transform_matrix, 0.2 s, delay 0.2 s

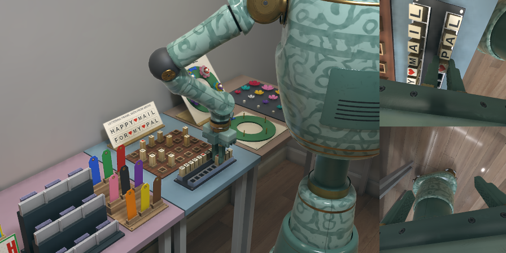R 379 -161 86, 0 0 -100, 0 -100 0, 110. L 154 346 41, 0 0 -100, -58 -81 0, 15. Base. Camera -1210 314 924, 87 8 -49, 10 -99 1
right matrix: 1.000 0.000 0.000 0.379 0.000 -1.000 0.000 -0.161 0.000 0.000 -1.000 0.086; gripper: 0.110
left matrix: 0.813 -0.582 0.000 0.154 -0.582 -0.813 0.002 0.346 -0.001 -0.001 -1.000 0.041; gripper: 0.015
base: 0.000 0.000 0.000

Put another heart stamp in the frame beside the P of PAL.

right matrix: 1.000 0.000 0.000 0.379 0.000 -1.000 0.000 -0.161 0.000 0.000 -1.000 0.085
left matrix: 0.813 -0.582 0.001 0.155 -0.582 -0.813 0.003 0.346 -0.001 -0.003 -1.000 0.037; gripper: 0.000
